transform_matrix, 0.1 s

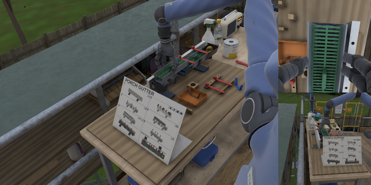R 408 -908 208, 0 1 -100, 77 -64 0, 66, tips 0 -44 176, 15 45 178, -15 45 178. Base. Camera 348 389 1050, 15 -78 -61, -99 -9 -13
matrix: 0.643 0.766 0.001 0.408 0.766 -0.643 0.005 -0.908 0.005 -0.002 -1.000 0.208; gripper: 0.066; thumb: 0.000 -0.044 0.176; index: 0.015 0.045 0.178; middle: -0.015 0.045 0.178
base: 0.000 0.000 0.000

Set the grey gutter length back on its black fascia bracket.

matrix: 0.643 0.766 0.002 0.408 0.766 -0.643 -0.002 -0.907 0.000 0.003 -1.000 0.203; gripper: 0.051; thumb: 0.000 -0.004 0.163; index: 0.015 0.011 0.170; middle: -0.015 0.012 0.170
